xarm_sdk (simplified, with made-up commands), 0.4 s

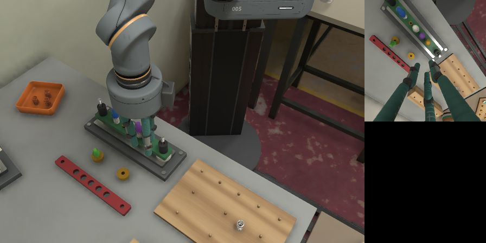R 500 -264 136, 0 0 -100, -78 62 0, 30. Base. Camera 940 -192 737, -64 2 -77, 3 100 0
arm.set_servo_cartesian([500.2, -264.1, 135.6, 179.7, 0.0, -128.3])
arm.set_gripper_position(202)
base.move(0.0, 0.0, 0.0)

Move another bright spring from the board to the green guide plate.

arm.set_servo_cartesian([558.2, -184.6, 135.4, 179.7, 0.3, -128.3])
base.move(0.1, 0.1, 0.0)
